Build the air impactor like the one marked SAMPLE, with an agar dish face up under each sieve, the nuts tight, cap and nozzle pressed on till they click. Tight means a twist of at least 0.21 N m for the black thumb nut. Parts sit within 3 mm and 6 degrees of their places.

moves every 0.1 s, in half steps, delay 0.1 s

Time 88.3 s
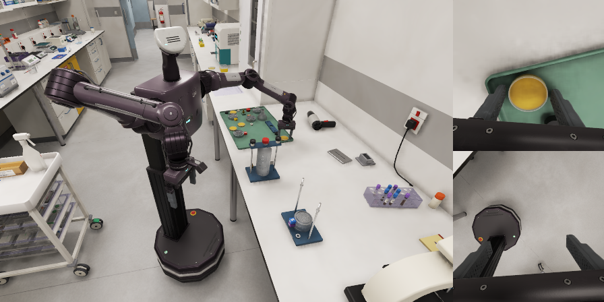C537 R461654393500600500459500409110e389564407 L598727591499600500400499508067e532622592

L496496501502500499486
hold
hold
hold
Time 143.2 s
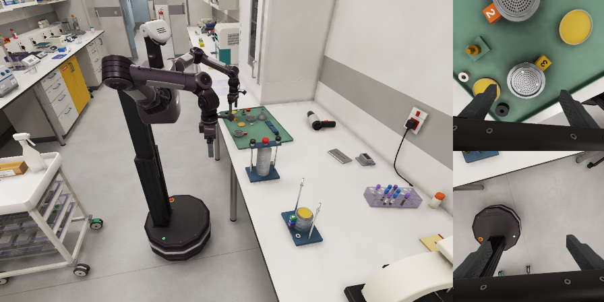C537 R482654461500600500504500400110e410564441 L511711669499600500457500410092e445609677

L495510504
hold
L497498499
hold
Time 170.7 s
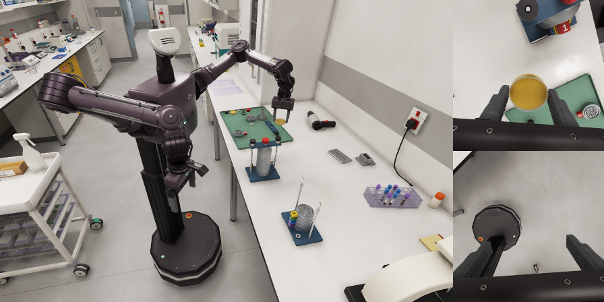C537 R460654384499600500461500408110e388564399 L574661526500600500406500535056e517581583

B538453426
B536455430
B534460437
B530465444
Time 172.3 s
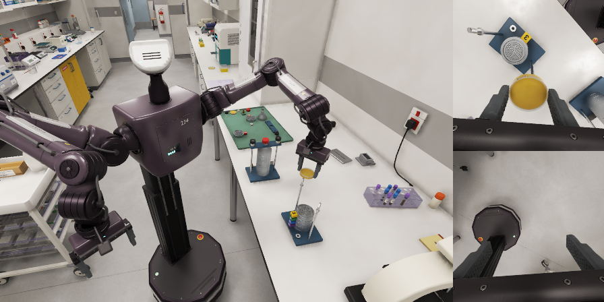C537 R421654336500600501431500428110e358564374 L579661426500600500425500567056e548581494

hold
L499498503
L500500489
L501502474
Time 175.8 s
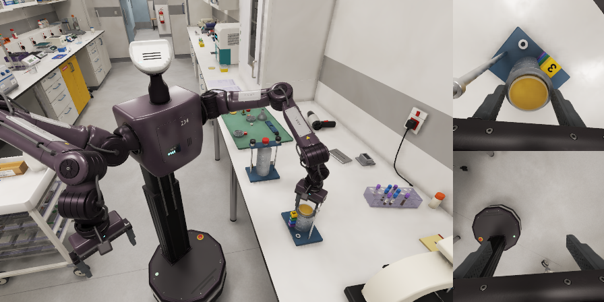C537 R421654336500600500431500428110e358564374 L581699412500600500425500567068e553600476

L499456503
L499430503
L496406501
L497392503
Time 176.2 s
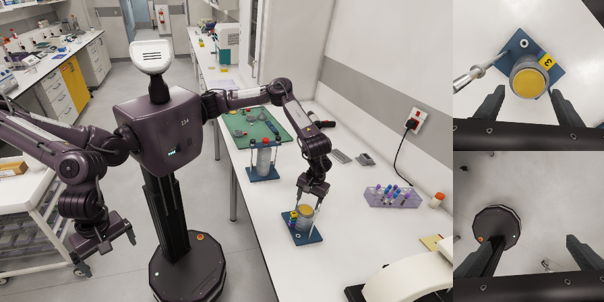C537 R421654336500600500431500428110e358564374 L581685412500600500425500567068e552594478

L497394510e482448505
L496410519e480446510
L493432539e485456527
L490456564e492474552
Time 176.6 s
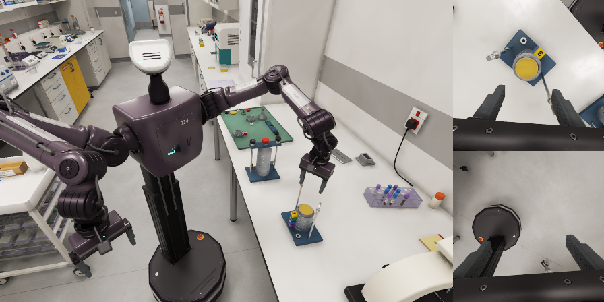C537 R421654336500600501431500428110e358564374 L580665416500600500425500567068e549583483

L491476567
L494490552
L496498529
L497500510
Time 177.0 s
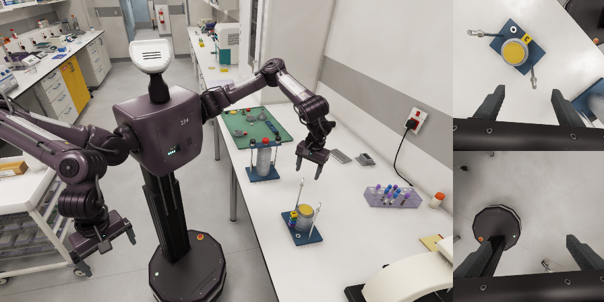C537 R421654336500600500431500428110e358564374 L578662427500600500425501567068e548581493

hold
hold
hold
B499502503
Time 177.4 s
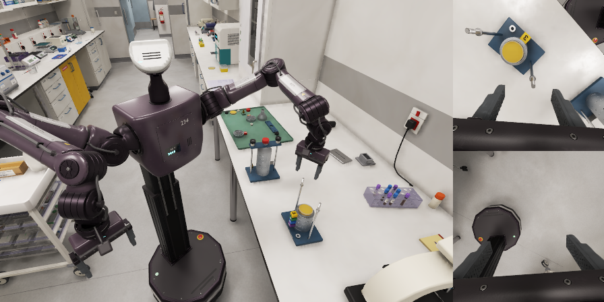C537 R421654336500600501431500428110e358564374 L578662427500600500425500567068e548582494

L498498505 B494507511
B488516523
B482524535
B476531546
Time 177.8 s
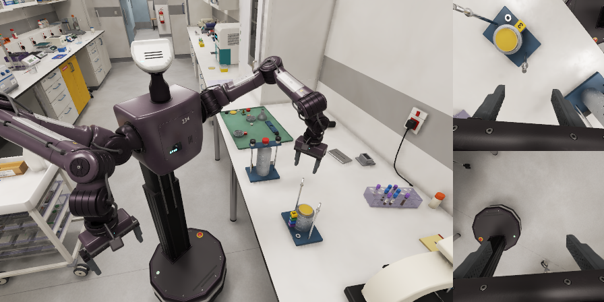C537 R428655340500600501434501425110e361564376 L580662438500600501422500563068e547582503

B471537555
B466542563
B463545569
B461547573
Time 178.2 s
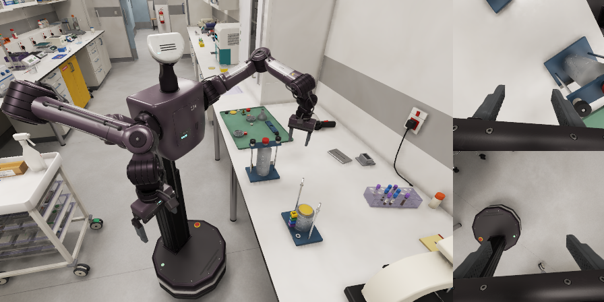C537 R451654365500600500449500414110e377564386 L583662489500600500412500548068e540582542

B459548576
B459549576
B460548574
B463545569
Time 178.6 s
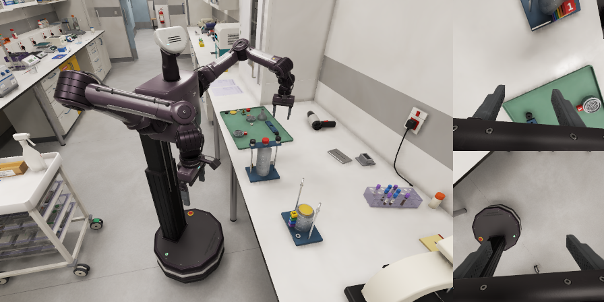C537 R475654405500600500472500404110e401564409 L571662559500600500403500524068e513582604

B466541564
B470536556
B476531546
B482524536
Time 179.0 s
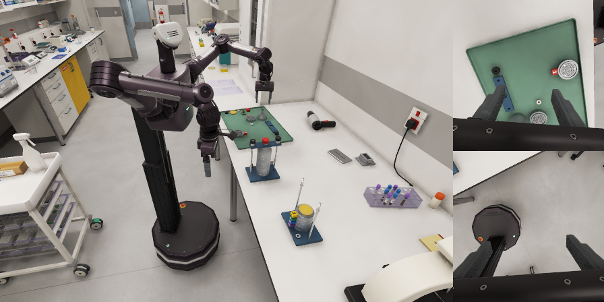C537 R484654436500600500489500401110e411564426 L552662604500600500400500507068e488582637

B488516525
B494508512
hold
hold
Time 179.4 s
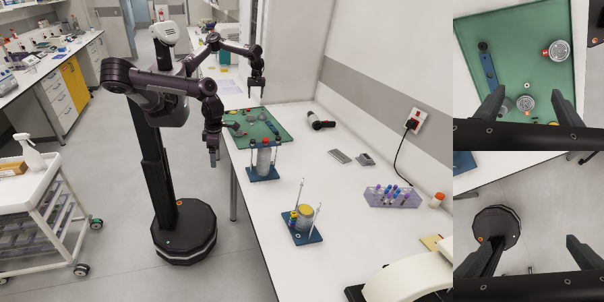C537 R486654444500600500494500400110e414564431 L546662615500600500400500502068e480582645

hold
hold
hold
hold
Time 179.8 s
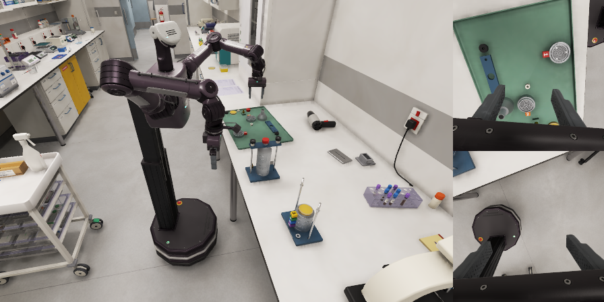C537 R487654442499600500494500400110e414564430 L547662613500600500400500502068e480582645

hold
hold
hold
L498500501
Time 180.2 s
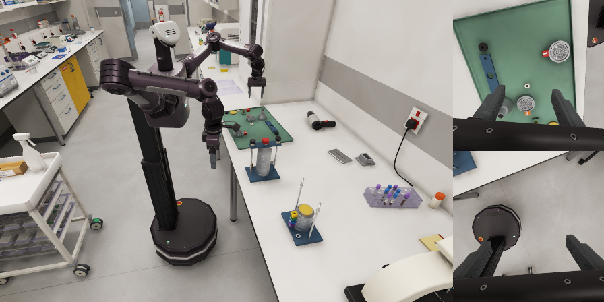C537 R487654443500600500494500400110e414564431 L547662614500600500400500502068e480582645

L497506508
L494516519500502500500
L496534534500508500500
L497550548500514500524
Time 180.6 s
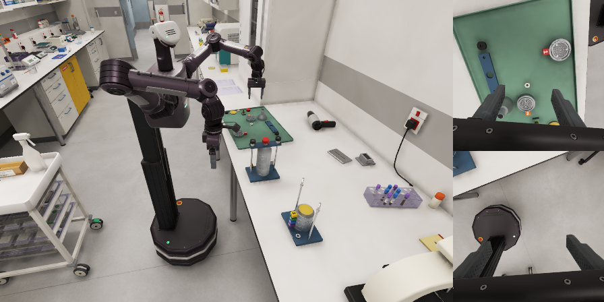C537 R486654443500600500494500400110e414564430 L546666618500600500400500505068e479584647

L498564561500522500500
L499572569499528498500
L497576572499532498500
L495576572500534500500e498550522
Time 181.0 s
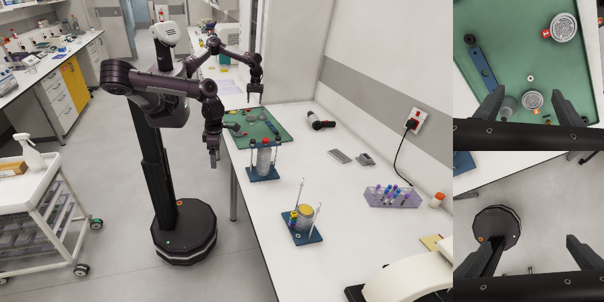C537 R487654443500600500494500400110e414564430 L547682632500600500403500525084e478591652

L495578572500534500500e500562522
L495578572501532497500e500558517
L497576572501532497500e501554513
L497574570500532500500e503550507
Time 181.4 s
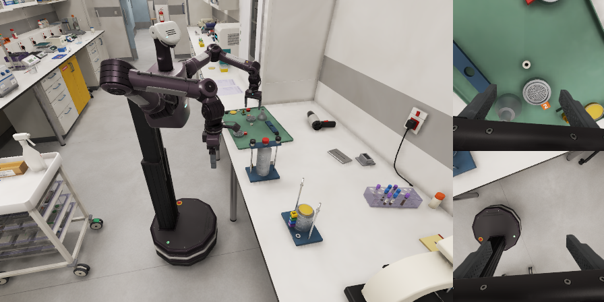C537 R486654443500600500494500400110e414564430 L546699648500600500413500548092e477603657

L496566563500526500500e507546502
L498554550501518497500e507536497
L498536535501510497500e506526498
L497520520
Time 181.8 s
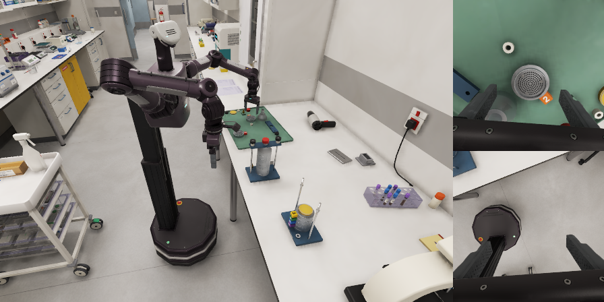C537 R486654443500600500494500400110e414564430 L546712660500600500421500561092e478611657

L497508508
hold
hold
hold
hold
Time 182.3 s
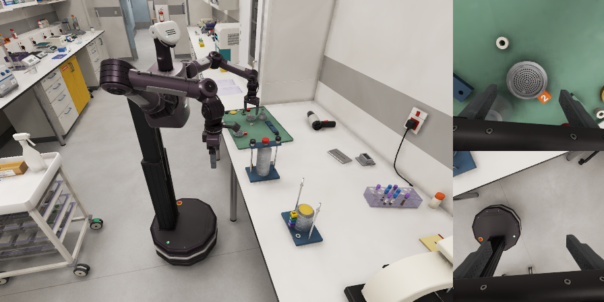C537 R486654443500600500494500400110e414564430 L546713661500600500421500561092e478612657

L499498498
hold
L499496496
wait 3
L497506499
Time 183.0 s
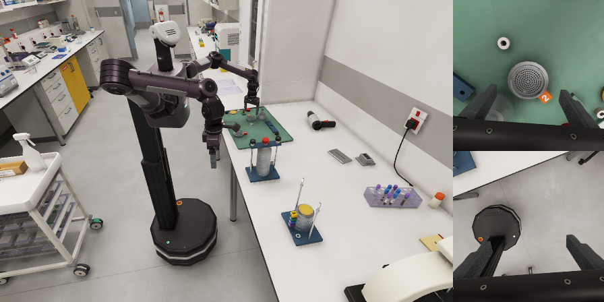C537 R486654443500600500494500400110e414564430 L546713661500600500421500561092e478612657

L497516499
L497530499
L499540498
L499544498
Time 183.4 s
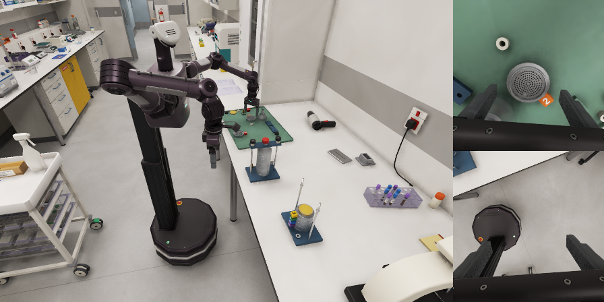C537 R486654443500600500494500400110e414564430 L546718661500600500421500561092e480615656

L497540499
L497528499
L497516499500500500477
L497506499
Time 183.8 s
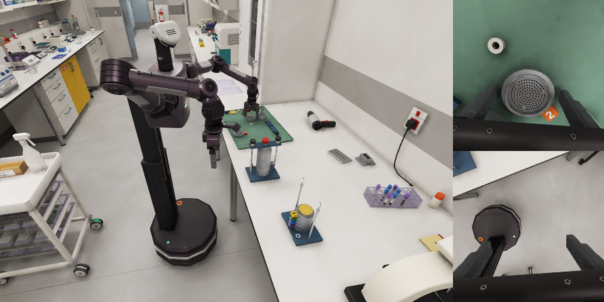C537 R487654443500600500494500400110e414564430 L546726660500600500421500561092e482619654

hold
L497498499
hold
hold
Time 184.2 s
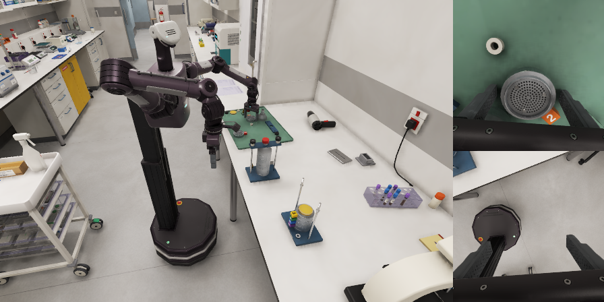C537 R486654443500600500494500400110e414564430 L546727660500600500421500561092e482619654

hold
hold
L497496499
L497486499500500500493
